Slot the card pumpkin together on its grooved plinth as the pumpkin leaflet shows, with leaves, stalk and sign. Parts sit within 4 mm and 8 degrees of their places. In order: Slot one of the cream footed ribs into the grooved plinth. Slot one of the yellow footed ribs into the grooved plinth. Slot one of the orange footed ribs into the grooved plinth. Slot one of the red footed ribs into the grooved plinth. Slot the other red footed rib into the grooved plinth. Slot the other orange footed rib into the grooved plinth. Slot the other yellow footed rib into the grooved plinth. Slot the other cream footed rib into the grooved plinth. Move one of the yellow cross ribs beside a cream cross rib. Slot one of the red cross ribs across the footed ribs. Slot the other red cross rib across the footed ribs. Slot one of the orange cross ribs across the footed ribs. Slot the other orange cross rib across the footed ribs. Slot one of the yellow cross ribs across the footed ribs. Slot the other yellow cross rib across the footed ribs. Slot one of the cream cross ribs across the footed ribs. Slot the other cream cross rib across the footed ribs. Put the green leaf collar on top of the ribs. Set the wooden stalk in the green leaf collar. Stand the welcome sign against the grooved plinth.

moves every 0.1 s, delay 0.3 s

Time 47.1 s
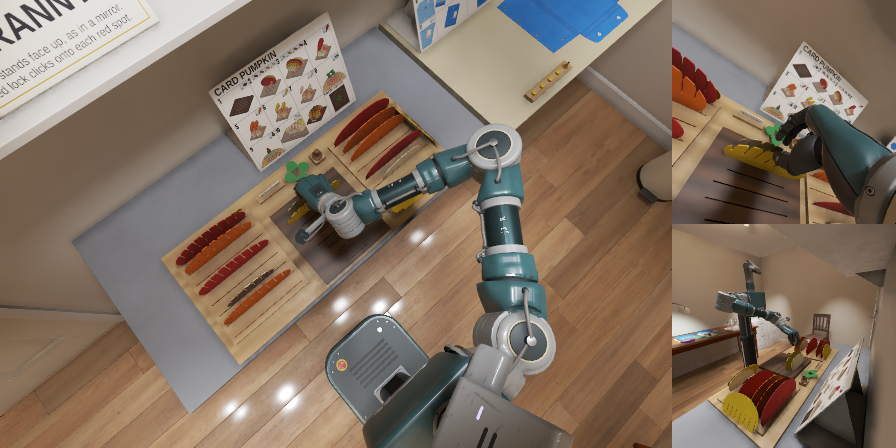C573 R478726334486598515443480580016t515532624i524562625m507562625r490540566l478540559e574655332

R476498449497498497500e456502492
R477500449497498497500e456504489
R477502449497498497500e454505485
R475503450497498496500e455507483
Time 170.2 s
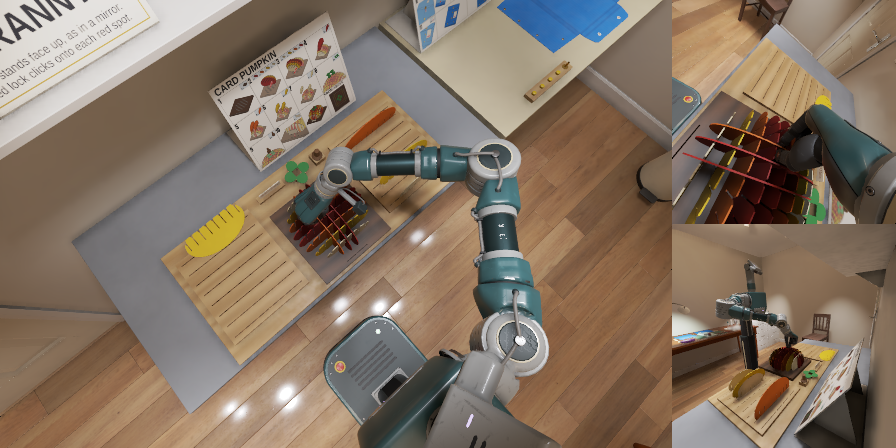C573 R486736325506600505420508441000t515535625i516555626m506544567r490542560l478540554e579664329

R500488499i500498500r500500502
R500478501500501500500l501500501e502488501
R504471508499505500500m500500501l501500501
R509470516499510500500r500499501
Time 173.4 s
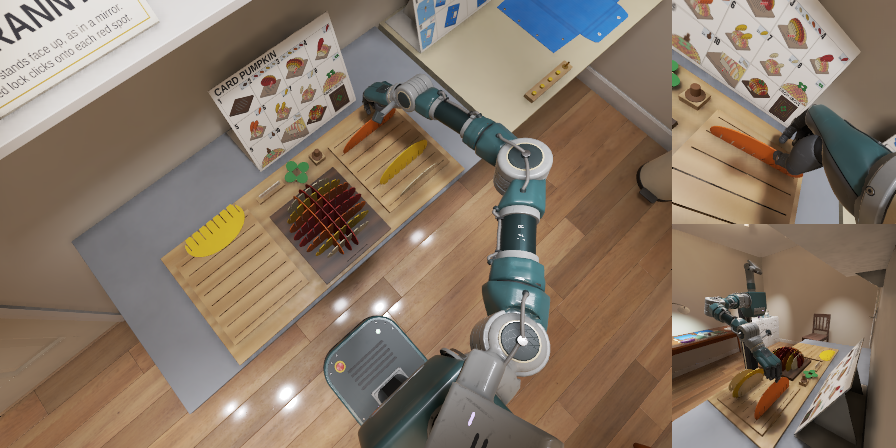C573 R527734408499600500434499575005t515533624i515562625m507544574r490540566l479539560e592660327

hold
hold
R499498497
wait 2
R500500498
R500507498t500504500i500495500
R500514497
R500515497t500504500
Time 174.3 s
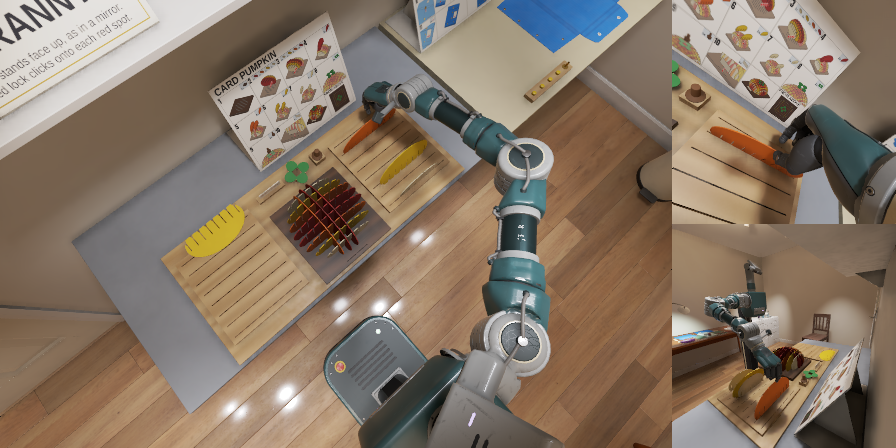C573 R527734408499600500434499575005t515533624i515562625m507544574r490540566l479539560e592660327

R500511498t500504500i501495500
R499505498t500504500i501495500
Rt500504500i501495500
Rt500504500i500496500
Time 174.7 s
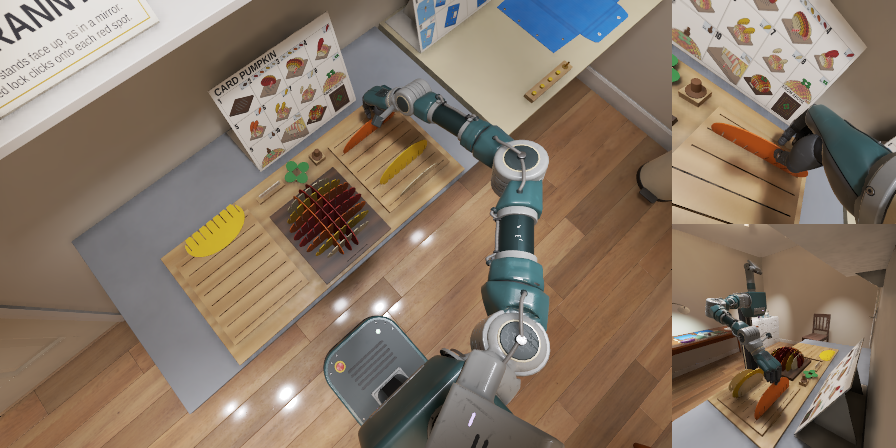C573 R527738408499600500434499575000t515536624i516557625m507544574r490540566l479539560e591663327

Rt500502499i500497499
R500497498t501505498i501494497m500500497r500501498l500500498
R500490497i501495498r500500497
R499480495500498500500t501509498i501495499m500500497l500500497
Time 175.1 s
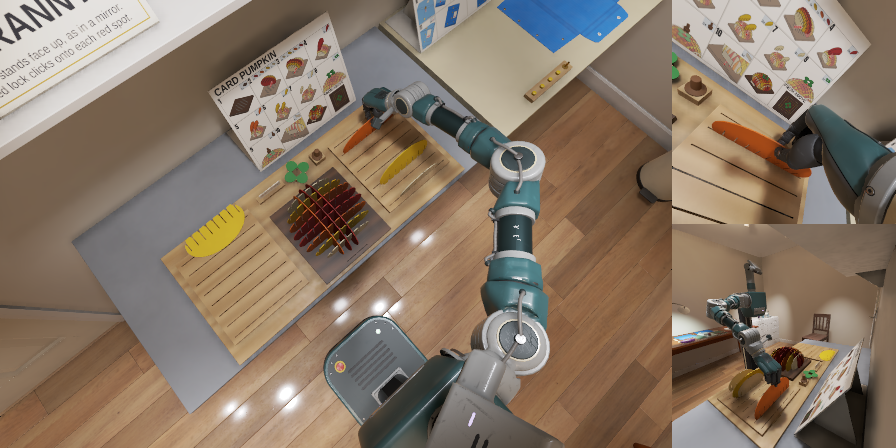C573 R527740408499600500434499575000t515539625i516554626m507544574r490540566l479539560e590663327

R496471486500493500500m500500497r500500497
R492466476500487500500m500500497r500500497l501500498
R489465469500483500500m500500497l501501498e518487495
R487465467500481501500e517488494
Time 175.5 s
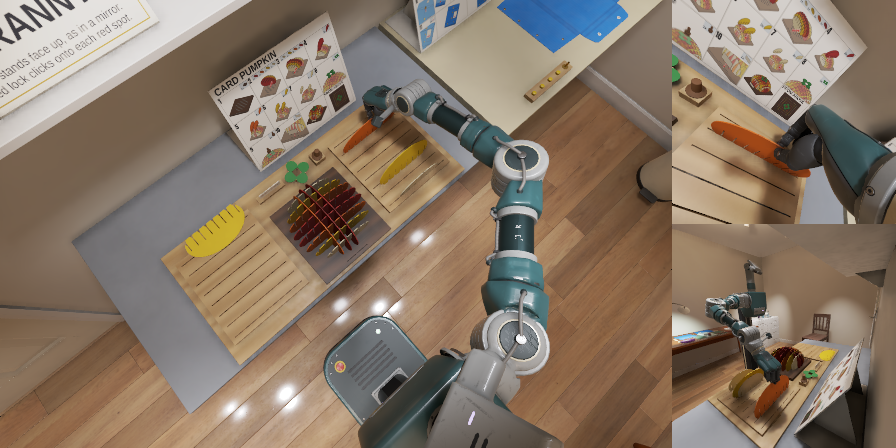C573 R526737407499600500433499575000t515538625i517550625m507544571r490540564l479539558e592662327

R487466467500481501500i501493498m500500498r500501499l500501498e514489495
R487468467500480501500
R487470467500480501500
R487472468500480501500
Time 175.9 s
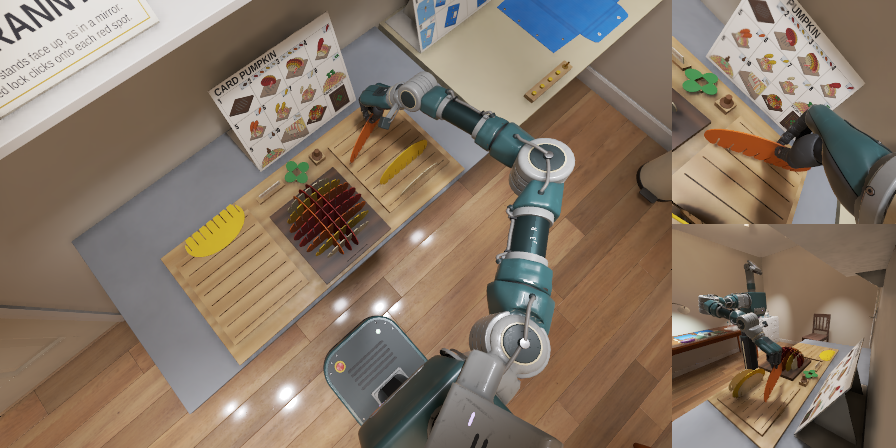C573 R523723397499600501419498559000t515540625i517553626m507544568r490540561l479540555e600656325

R487474468499480501500
R487477469499480501500
R487480470500481501500
R487483470500481501500
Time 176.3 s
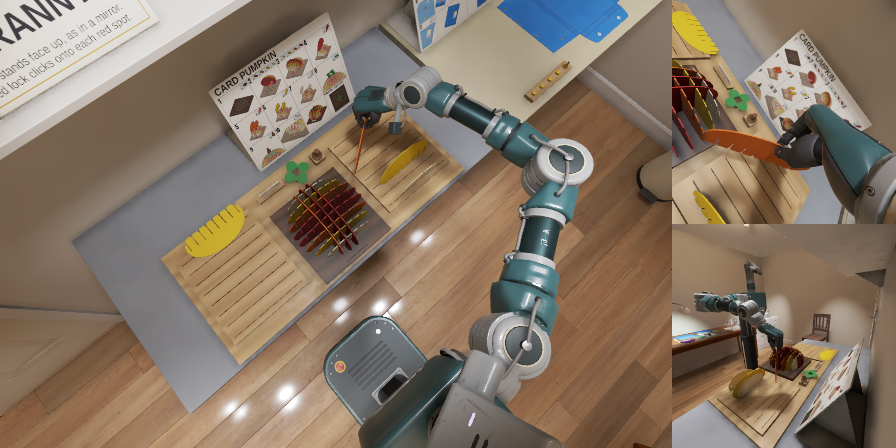C573 R518711384497600501406497534000t515540625i517552626m507544567r490541560l479541554e604653323

R487486469499481501500
R487490469499480501500
R488494468499480501500
R488496467499481501500e494500504
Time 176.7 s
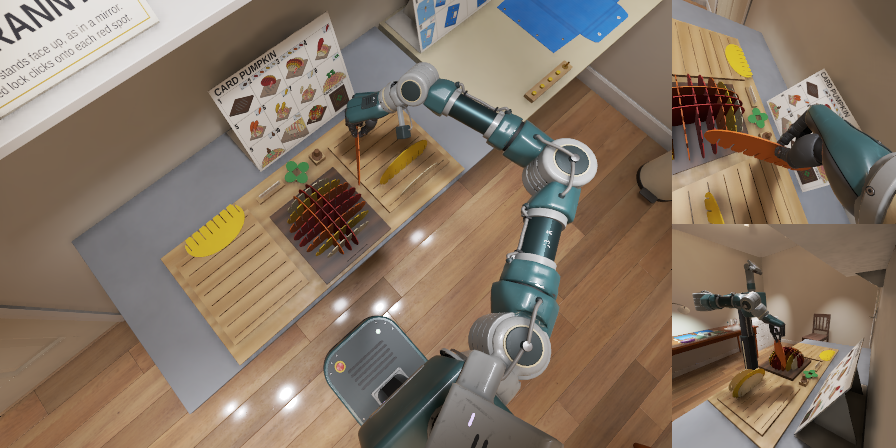C573 R513703372496600500400496507000t515540625i517552626m507544567r490541560l479541554e604653323

R488498465499481501500e493500503
R488499465500481501500e492500504
R489502465500481501500e492502503
R490503465499481501500
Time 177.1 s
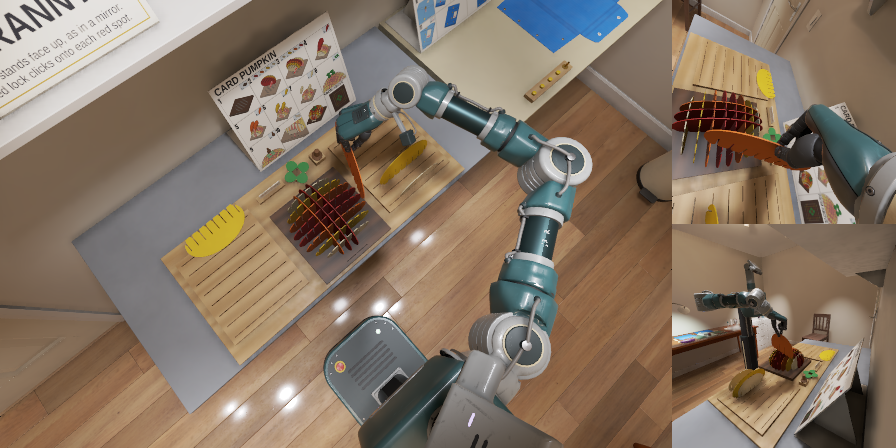C573 R508700360495600498402494480000t515540625i517552626m507544567r490541560l479541554e602653324

R491506468499483501500
R492509474499486500500
R495514483499491500500
R498516491t502507498r500501499
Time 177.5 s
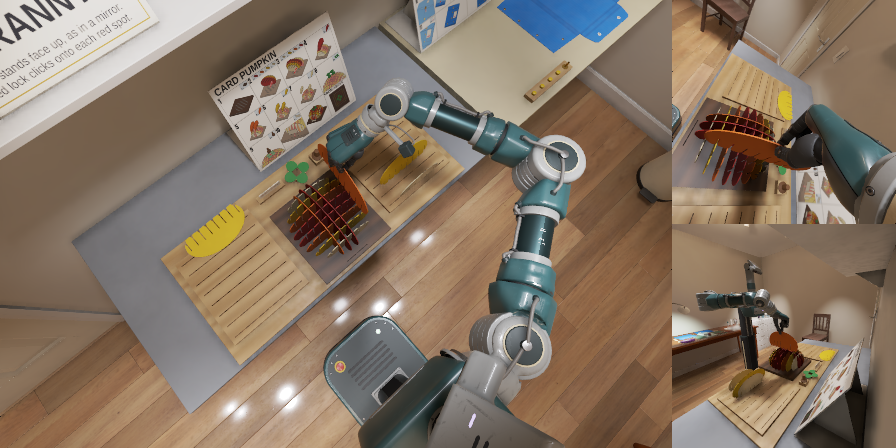C573 R503700346494600496412493454000t515540625i517552626m507544567r490541560l479541554e599653325

R500511497
hold
R500499498
hold
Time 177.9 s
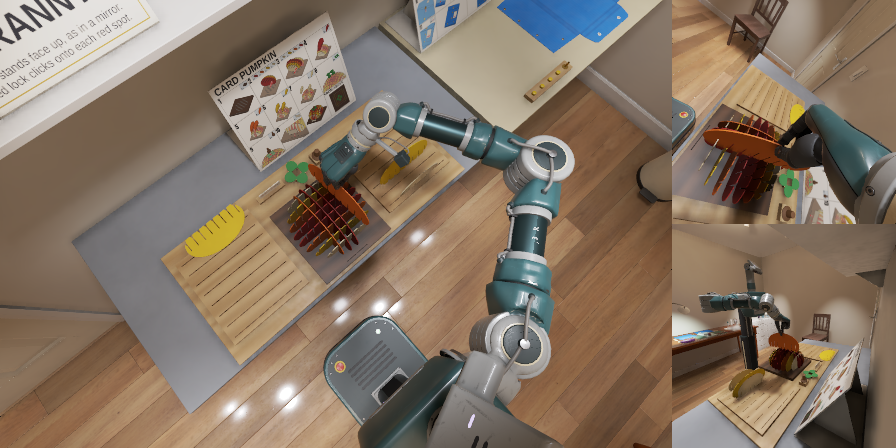C573 R501706338494600495419492442000t515540625i517552626m507544567r490541560l479541554e597656326

hold
hold
hold
hold
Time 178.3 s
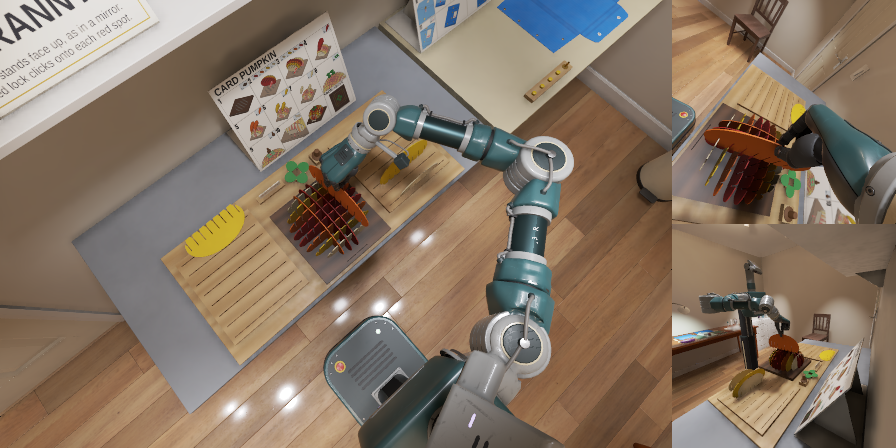C573 R501707338494600494419492442000t515540625i517552626m507544567r490542559l479541554e597656326

R500500499
hold
hold
R500499499
hold
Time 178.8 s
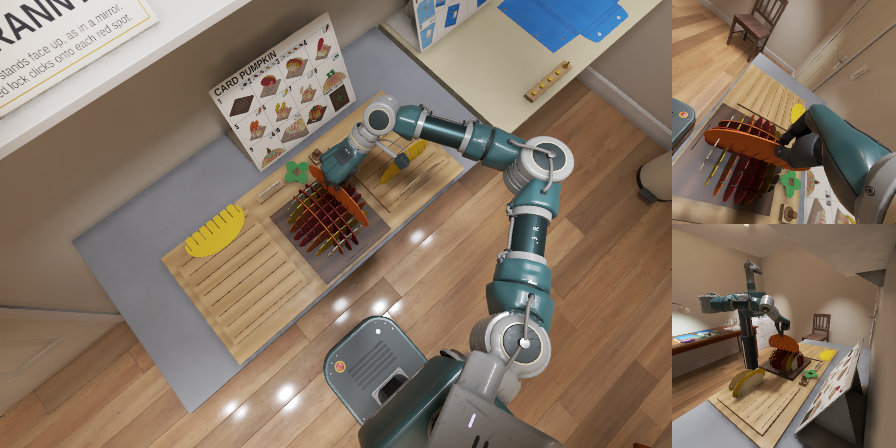C573 R501707338494600495419492442000t515540625i517552626m507544567r490542559l479541554e597656326

R500500498
R501503498501502500500
R501507499501504500500
R501511499500504500500
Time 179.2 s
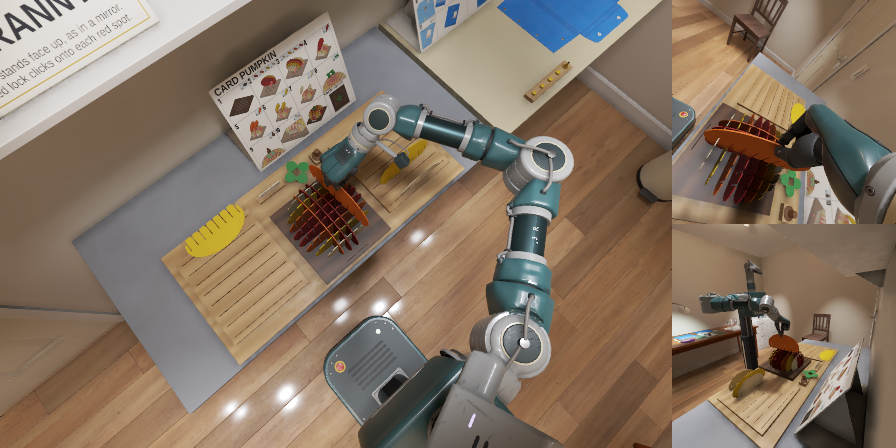C573 R501707339494600494419492442000t515540625i517552626m507544567r490542559l479541554e597656326

R500514498
R500519498
R499522498e499504500
R500523498501500501500
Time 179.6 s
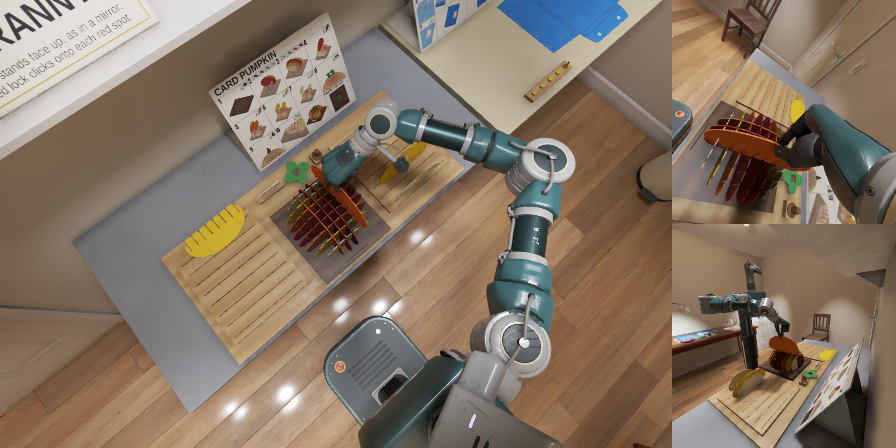C573 R502710339494600495416492446000t515540625i517552626m507544567r490542559l479541554e598657326

R500518498
R500511498
R500504498
hold
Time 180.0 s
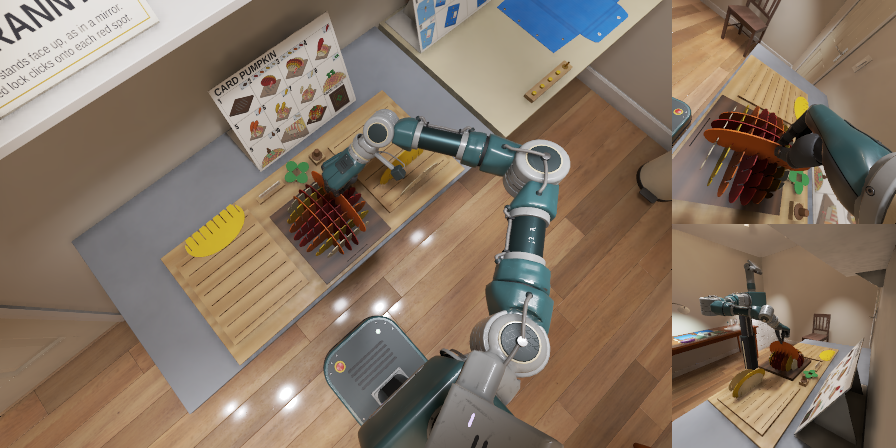C573 R501719339493600495416492446000t515540625i517552626m507544567r490542559l479541554e597659326

hold
hold
hold
R500504498
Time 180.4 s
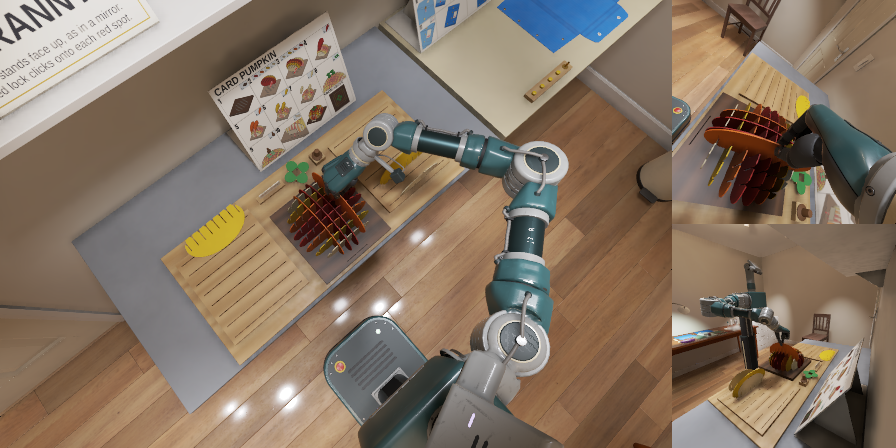C573 R501721338493600496416492446000t515540625i517552626m507544567r490542559l479541554e598660326

R500510498
R500513498
R500513498
R500513499500500501500
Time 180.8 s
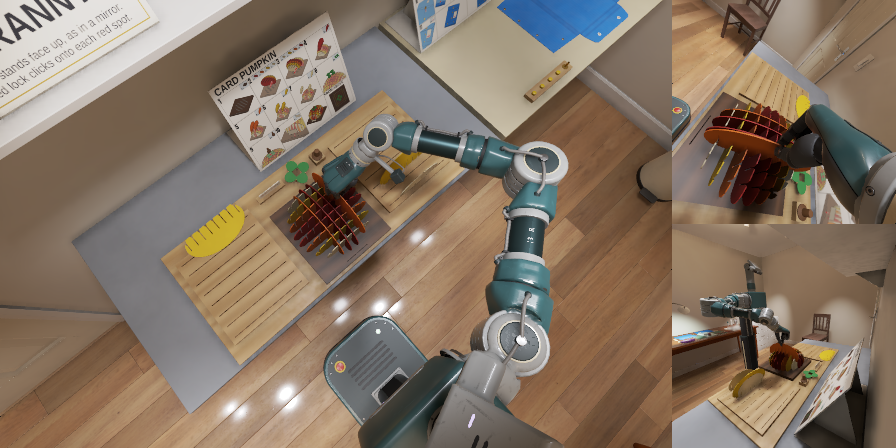C573 R502723338493600496416492446000t515540625i517552626m507544567r490542559l479541554e598660326

R500513499499500502500
R500513499497500504500
R501514499496500506500
R501515500497500506500
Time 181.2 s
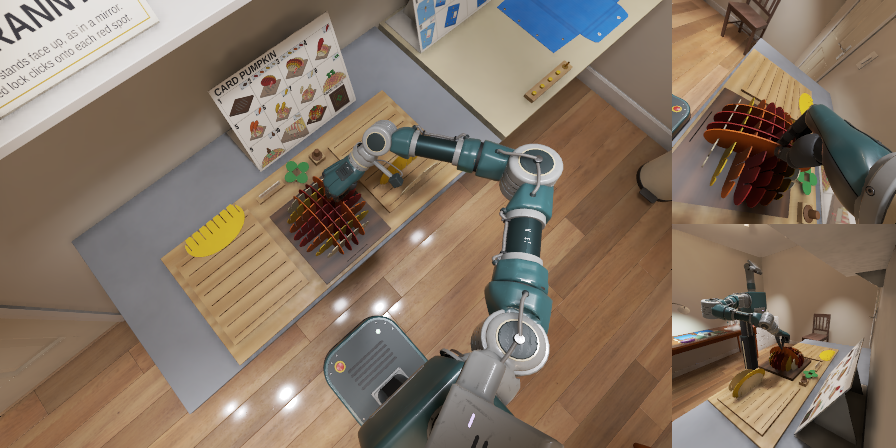C573 R501728338492600495416491446000t515540625i517552626m507544567r490542559l479541554e597663325

R501514499497500505500
R500509499
hold
hold
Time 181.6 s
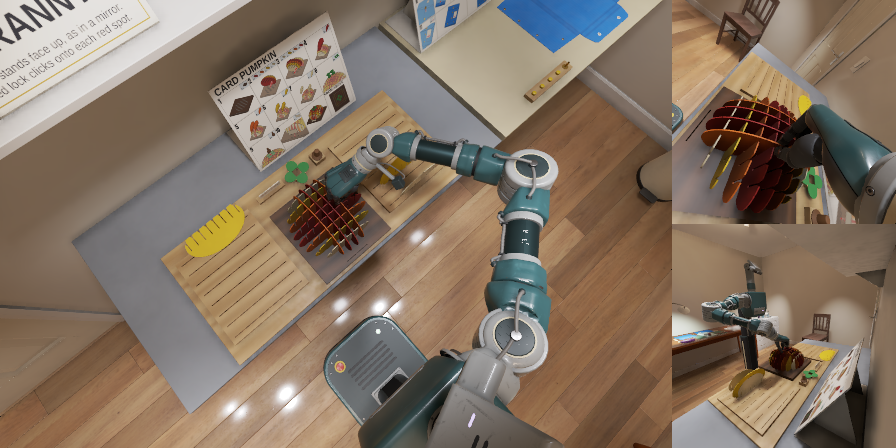C573 R502734339485598490417482447000t515540625i517552626m507544567r490542559l479541554e597667325

hold
hold
hold
hold
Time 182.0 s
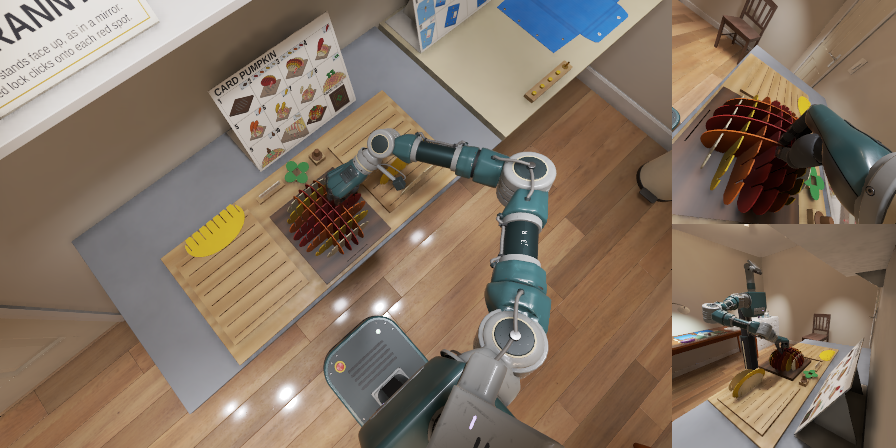C573 R502735339483598489418480447000t515540625i517552626m507544567r490542559l479541554e597669324

hold
hold
hold
hold
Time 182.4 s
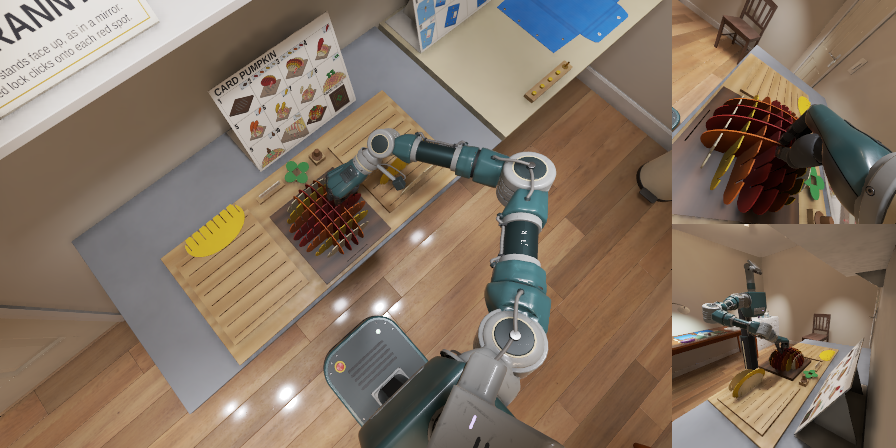C573 R502736339483598489418480447000t515540625i517552626m507544567r490542559l479541554e597669324

hold
hold
hold
hold
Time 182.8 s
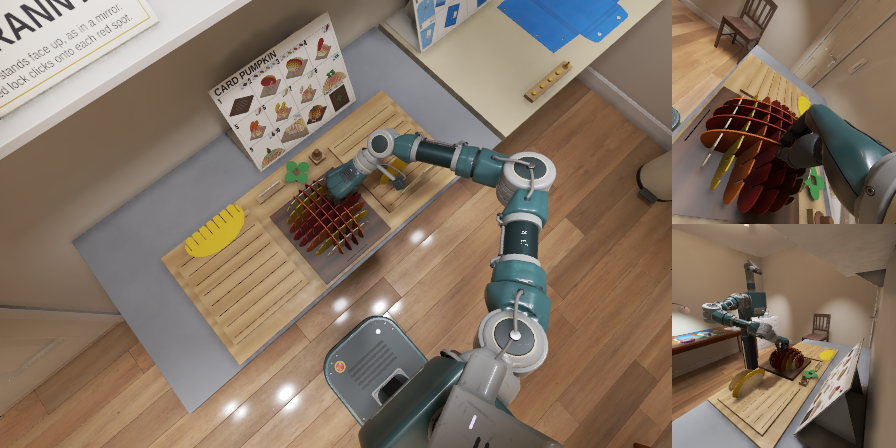C573 R502736339483598489418480447000t515540625i517552626m507544567r490542559l479541554e597669324

hold
hold
hold
hold
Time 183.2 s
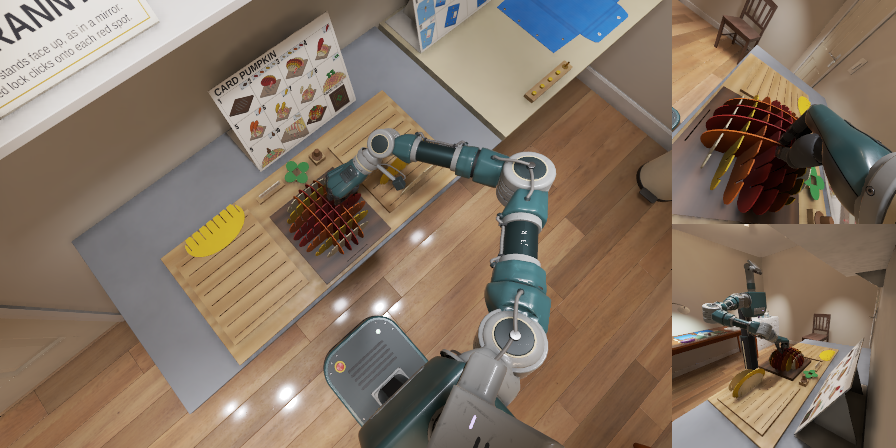C573 R502736339483598489418480447000t515540625i517552626m507544567r490542559l479541554e597669324

hold
hold
hold
hold
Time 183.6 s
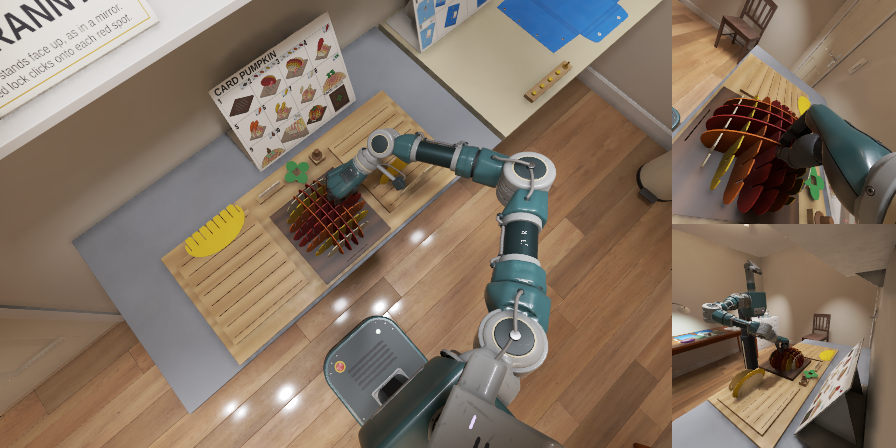C573 R502736339483598489418480447000t515540625i517552626m507544567r490542559l479541554e597669324

hold
hold
hold
hold
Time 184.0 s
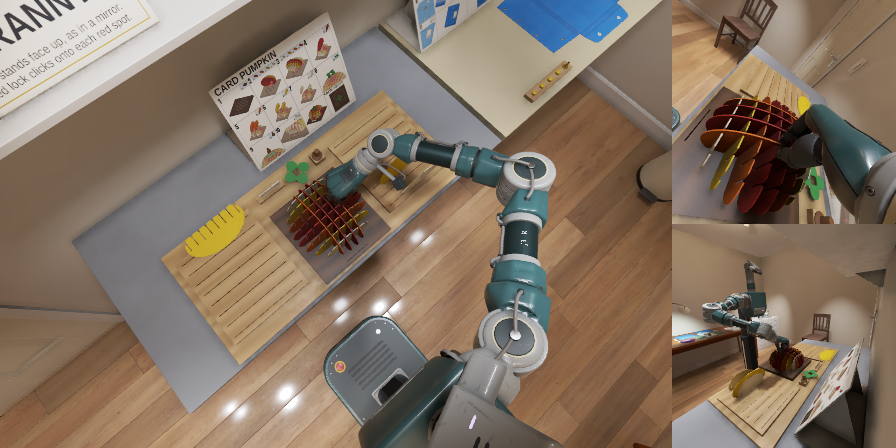C573 R502736339483598489418480447000t515540625i517552626m507544567r490542559l479541554e597669324

Ri500495499
Rt501503499i500498499
Rt500499500i500501500
Rt500499500
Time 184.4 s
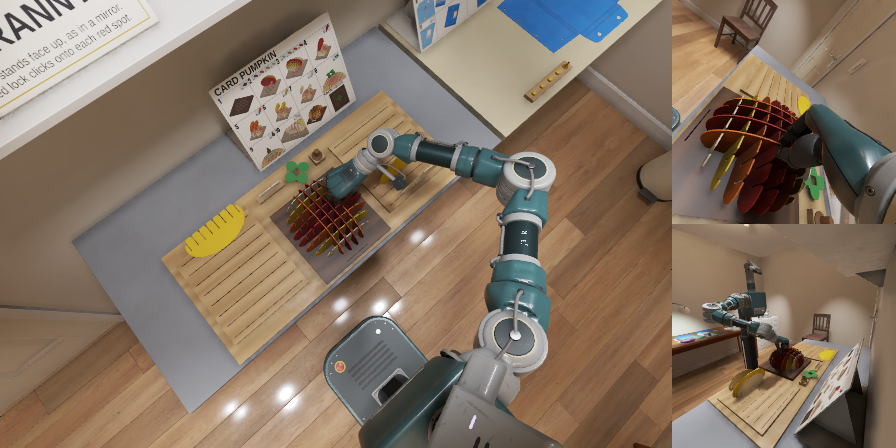C573 R502736339483598489418480447000t515540625i517552626m507544567r490542559l479541554e597669324

Rt500499500i500503501
Rt500498500
Rt500496499i499507500
Rt500492499i498514500m500500504r500499503l500499502
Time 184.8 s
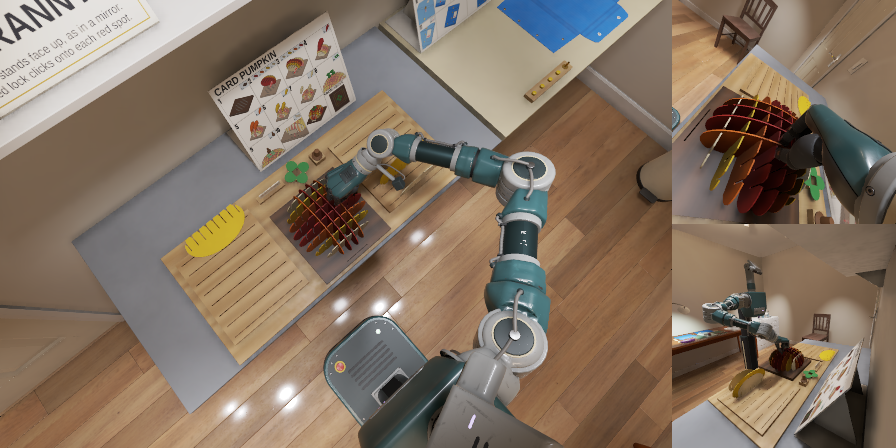C573 R501736339484598489418480447000t515537625i517552626m507544567r490542559l479541554e597669324

Rt500494499i498510499m500500505r500498503l500499504
Ri499505499m500500502r500498503
Rt500499500m500500502r500499503l500499504
Rm500500502l500500502
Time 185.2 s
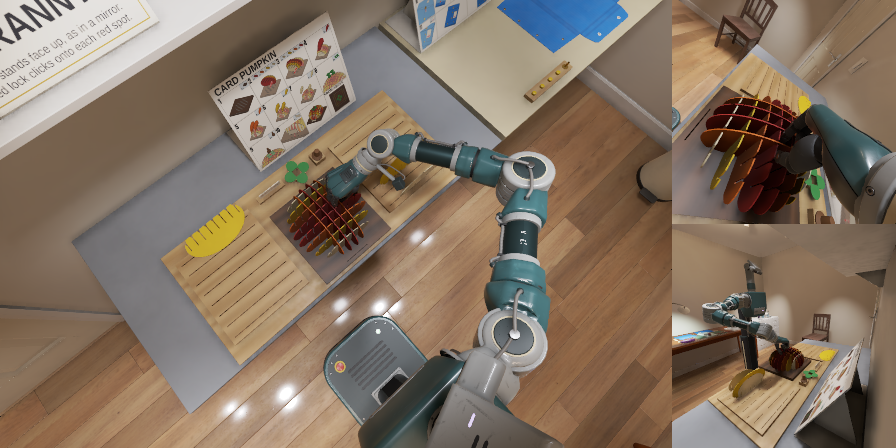C573 R502736339484598489418480447005t515532624i516561626m507544569r490541561l479540555e597669324

hold
R499491498i499503501m499500502r500501501
R500481498m499500502r500501501l501500501
R506470503501504499500e512485498
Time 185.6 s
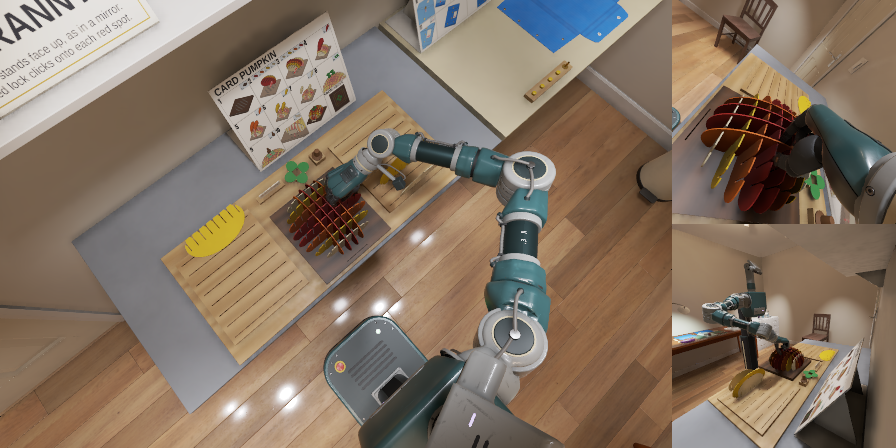C573 R502736339484598489418480447007t515530624i516561625m507544572r491539564l478539559e597669324

R514464509501509498500i500499500m500500501e519479496
R521464515501514498500
R525468518501517497500r499500501
R525473519501518496500
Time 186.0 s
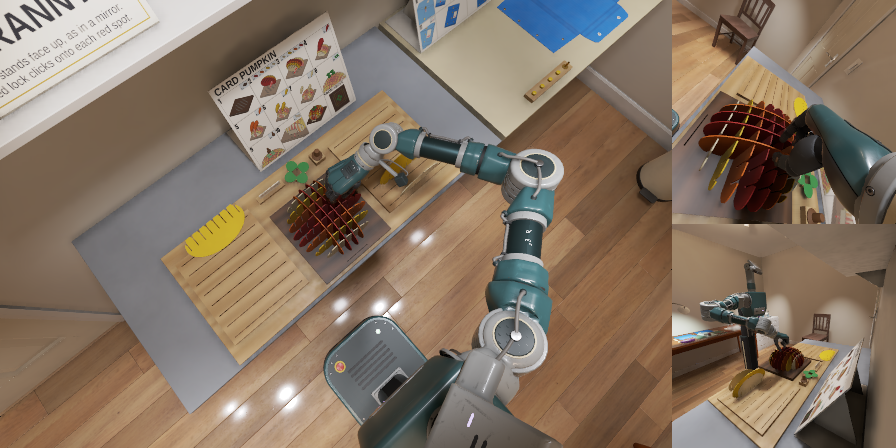C573 R503727340484598490416481450009t515530624i515564626m506544574r491540565l479539560e599666324

R524476518501519496500
R523480517501519496500
R523483516501519496500
R521486515501519496500
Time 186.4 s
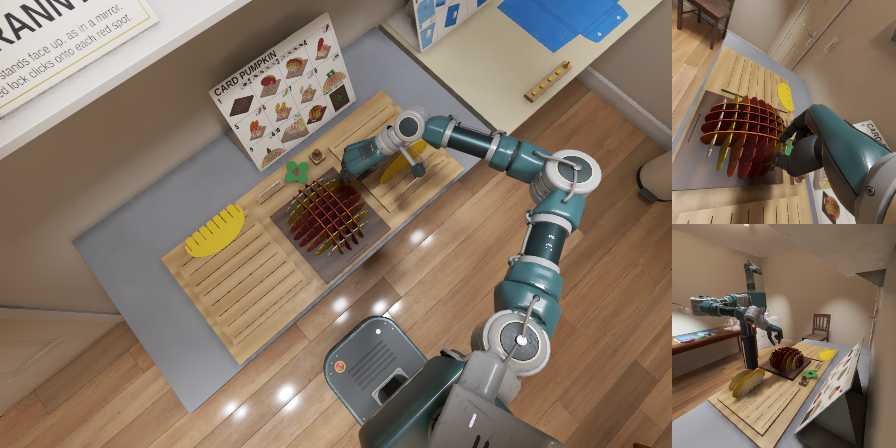C573 R513715348487599495405486471008t515530624i515563626m506544574r490540566l479539560e610658320

R520490515501519496500
R519493514500519496500
R518497513500519496500
R518501513500519496500
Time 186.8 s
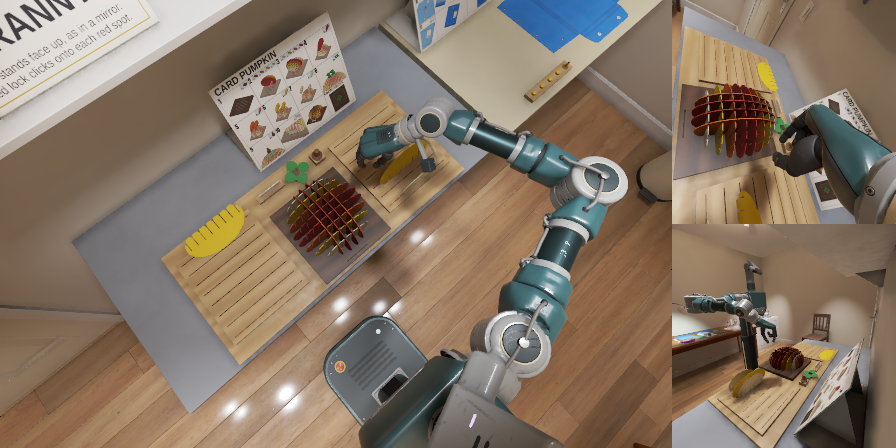C573 R522709355491600499400491498008t515530624i515563626m506544574r490540566l479539560e618655315

R518504513499519496500
R520507515499519496500
R520511517499519496500
R521514519499519496500
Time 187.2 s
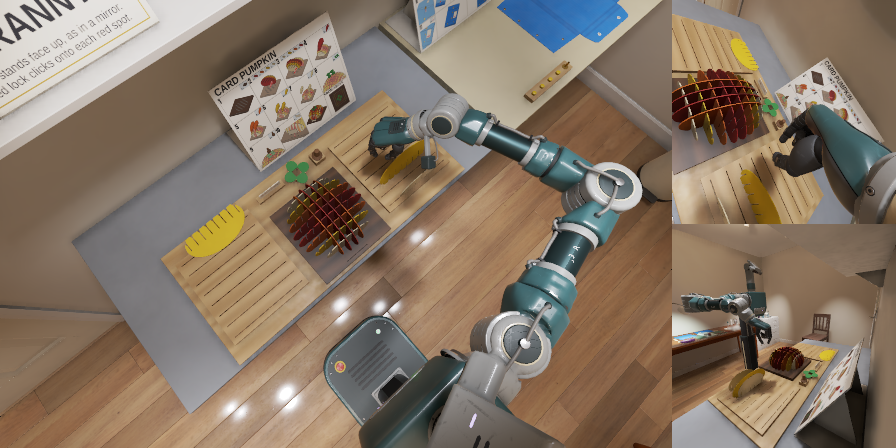C573 R530708362497600500403497524008t515530624i515563626m506544574r490540566l479539560e623654312

R521517520498519496500
R521520521498519496500
R522523522498519496500
R521526522499517497500
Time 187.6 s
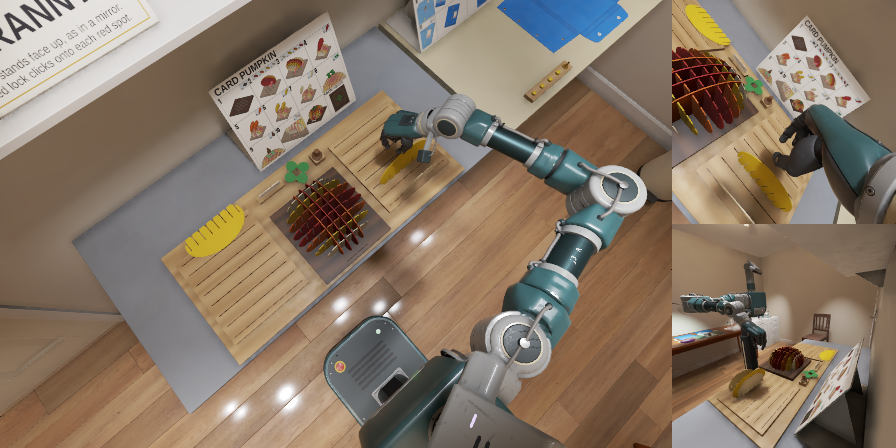C573 R539713370502600498413503550008t515530624i515563626m506544574r490540566l479539560e625654310

R520527520499515497500e494501506
R513524513499511498500
R506520506
R502514499
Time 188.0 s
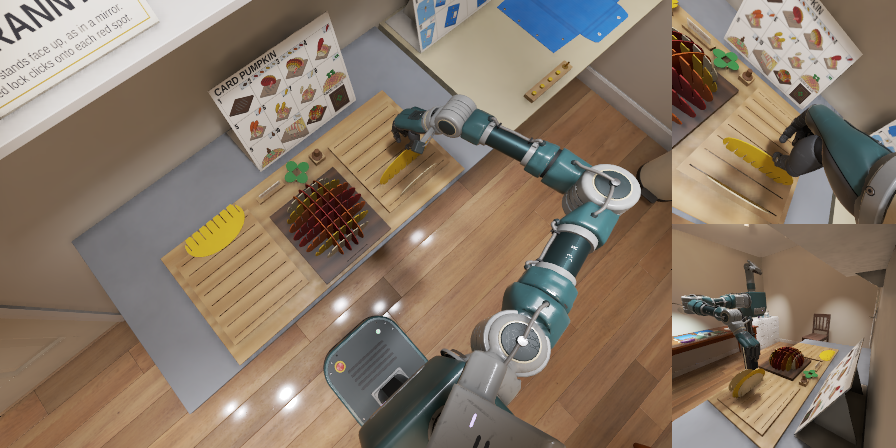C573 R547724379505600494429508570008t515530624i515563626m506544574r490540566l479539560e624656311

hold
R499499498
hold
hold
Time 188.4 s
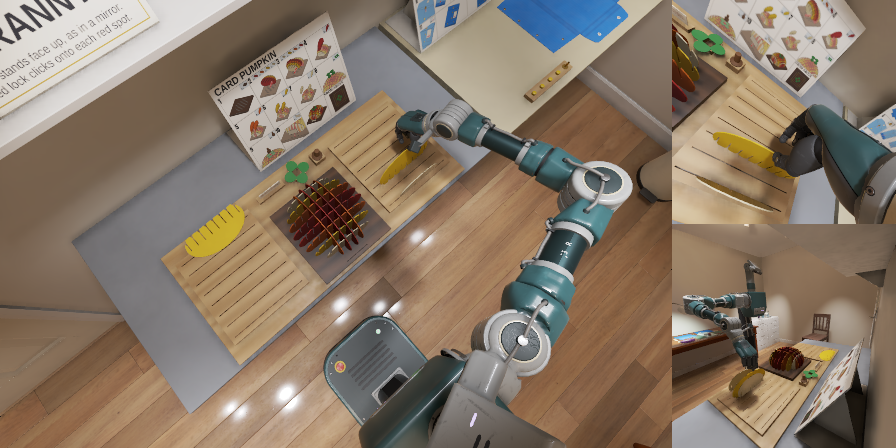C573 R550731382506600492434510575008t515530624i515563626m506544574r490540566l479539560e622656313

hold
R501508497500501500500
R501517495501501500500
R502522495
R502518495
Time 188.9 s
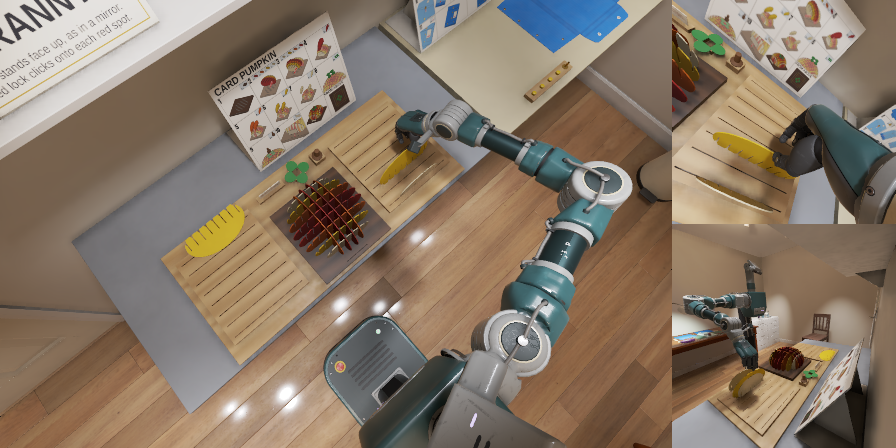C573 R550731382506600492434510575008t515530624i515563626m506544574r490540566l479539560e621656313

R502511496
hold
hold
hold
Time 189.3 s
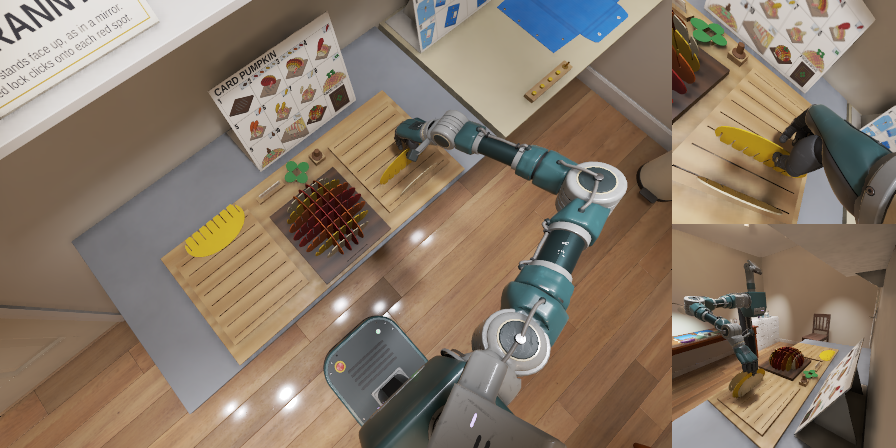C573 R551739381506600493435509575008t515530624i515563626m506544574r490540566l479539560e621658313

Rt500504500i501494500
hold
Rt500504500i501494500
Rt500504500i501494500
Rt500504500i500494500
Rt500504500i500494499
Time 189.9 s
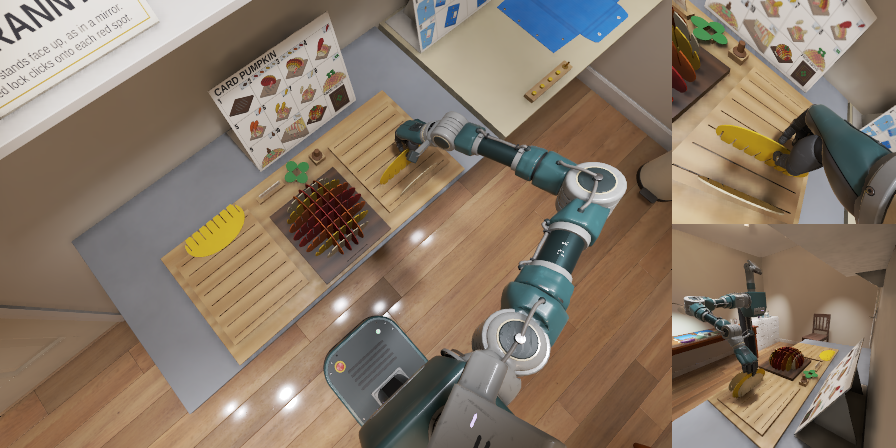C573 R551740381506600493435509575003t515533624i516559626m506544574r490540566l479539560e621658313

Rt500504500
Rt500501500i500498500
Rt500504498i501495498m500500499r500500499l500500499
Rt500504498i501493498m500500497r500500497l500500497
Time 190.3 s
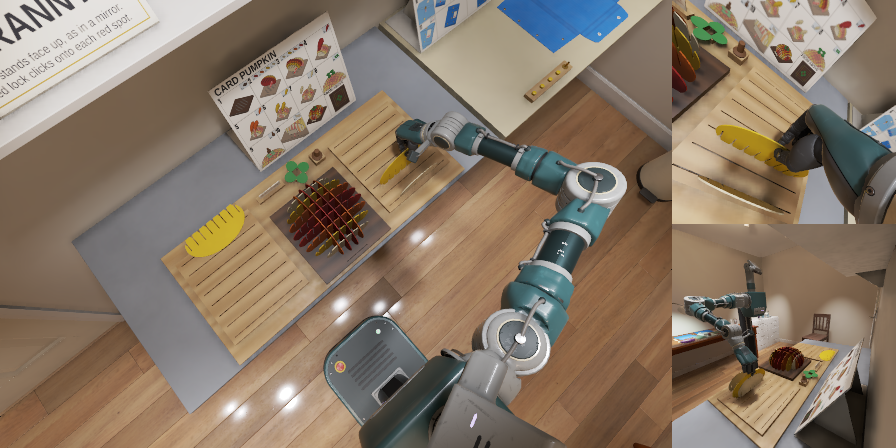C573 R551740381506600493435509575000t515537624i516553626m506544574r490540566l479539560e621658313

Rt500506498i501494498
Rm500500497r500500497
Rt501508498m500500497r500500497l501500498
Rm500500497l501501498
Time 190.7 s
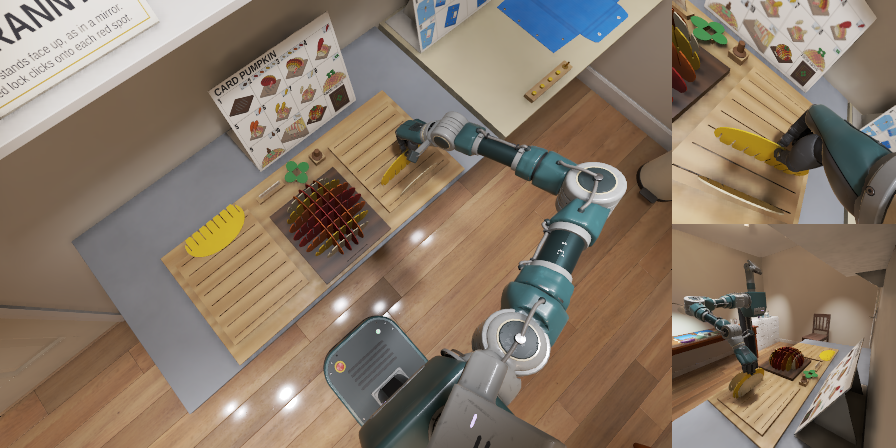C573 R551740381506600493435509575000t515536624i517549625m506544573r490540565l479539559e621658313

hold
Rt501506499i501494498m500500498r500501498l500501498
hold
hold
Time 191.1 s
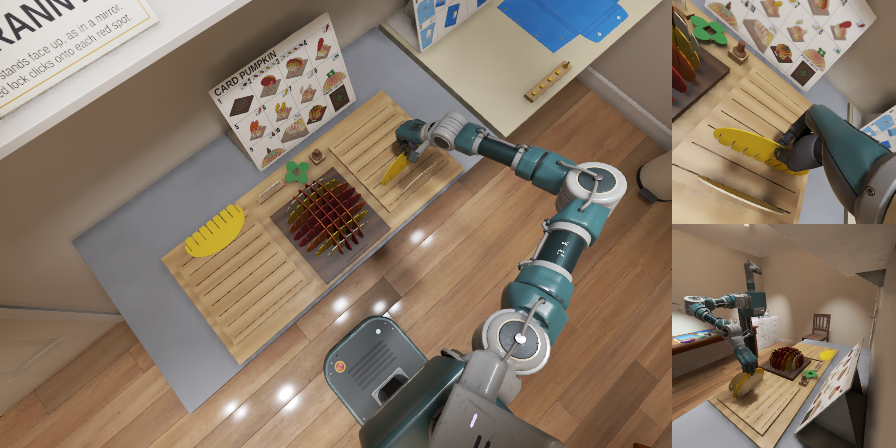C573 R551740381506600493435509575000t515538624i517551625m506544569r490540561l479540556e621658313

hold
R499489499
R499478499
R500463499
